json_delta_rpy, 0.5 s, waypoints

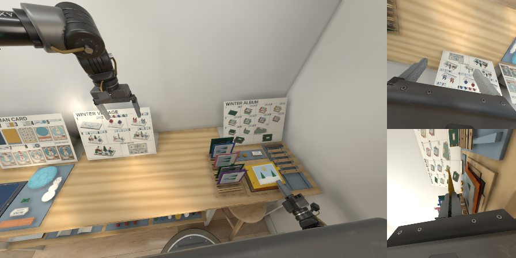R 328 -465 63, 99 17 -1, 1 -12 -99, 4. L 563 219 379, 0 0 -100, 0 100 0, 110. Base. Camera 130 -10 713, 69 -9 -72, -13 -99 0

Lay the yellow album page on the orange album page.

{"right": {"position": {"x": -0.4, "y": 0.8, "z": -24.0}, "rotation": {"roll": -1.7, "pitch": -0.1, "yaw": 0.1}, "grip": 0.17}, "left": {"position": {"x": 0.1, "y": 0.0, "z": -0.1}, "rotation": {"roll": 0.0, "pitch": -0.1, "yaw": 0.0}}, "base": {"forward": -0.1, "left": -0.1, "turn_left": 0.0}}
